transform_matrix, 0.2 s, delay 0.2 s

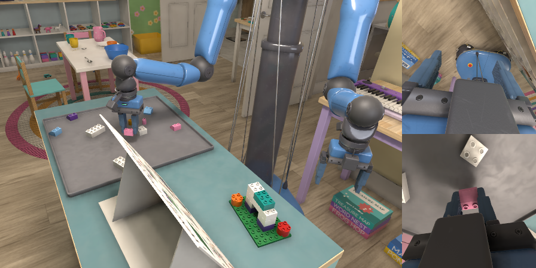R 428 -450 858, 0 0 -100, -17 98 0, 30. L 491 227 866, 0 0 -100, 0 -100 0, 94. Base. Camera 1198 21 1394, -82 -23 -53, -29 96 4
right matrix: -0.985 -0.174 0.004 0.428 -0.174 0.985 -0.003 -0.450 -0.003 -0.004 -1.000 0.858; gripper: 0.030
left matrix: 1.000 0.000 0.000 0.491 0.000 -1.000 0.000 0.227 0.000 0.000 -1.000 0.866; gripper: 0.094
base: 0.000 0.000 0.000

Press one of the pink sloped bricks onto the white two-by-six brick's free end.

right matrix: -0.895 -0.445 0.030 0.447 -0.446 0.895 -0.018 -0.412 -0.019 -0.030 -0.999 0.883; gripper: 0.000
left matrix: 1.000 0.000 0.000 0.491 0.000 -1.000 0.000 0.228 0.000 0.000 -1.000 0.866
